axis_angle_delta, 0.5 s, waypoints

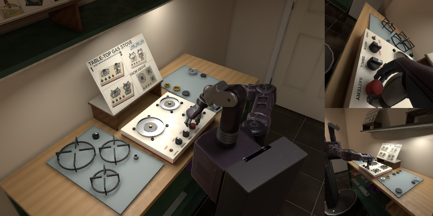R 450 -202 875, 0 -1 -100, 8 100 -1, 31, tips 13 17 105, 20 61 106, 5 61 106, -8 33 54, -18 33 50. Base. Camera -372 504 1873, 65 -41 -64, -53 -85 0

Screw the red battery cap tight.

position: 0.0 0.1 0.0; rotation: 0.03 0.06 1.00 4.6; gripper: 1.1; thumb: 0.0 0.6 -0.1; index: 0.0 -0.6 -0.1; middle: 0.0 -0.6 -0.1; ring: -0.1 0.0 0.1; little: 0.0 0.0 0.0
base: 0.0 0.0 0.0
